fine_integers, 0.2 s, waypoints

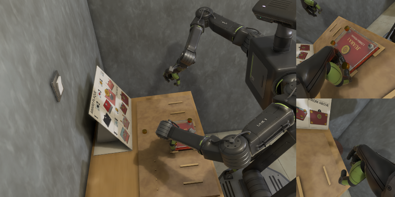R 442 -302 129, 1 0 -100, 64 -77 1, 21, tips 17 22 106, 17 72 108, 7 43 74, -10 41 65, -21 39 60. L 487 74 43, -1 0 -100, 19 98 0, 11, tips 17 -29 106, 17 -65 108, 6 -44 74, -10 -40 66, -21 -40 59. Base. Camera 550 970 992, 2 -80 -59, -99 6 -11
44207,-30245,12930,29501,10644,53,2073,1701,2216,10625,1653,7239,10792,667,4339,7358,-1010,4071,6536,-2149,3905,5950,48654,7359,4287,-3002,-31183,52,1079,1732,-2878,10616,1734,-6543,10818,610,-4371,7392,-1018,-4021,6603,-2126,-3957,5898,0,0,0

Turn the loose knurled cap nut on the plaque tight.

44211,-30293,12912,29498,10642,53,2078,1693,2315,10626,1642,7243,10786,668,4389,7306,-1013,4073,6551,-2087,3906,5855,48701,7357,4365,-7828,-30379,-29,982,1728,-2946,10609,1838,-6102,10628,608,-4329,7374,-1026,-4022,6555,-2165,-3954,5832,1,-20,-2
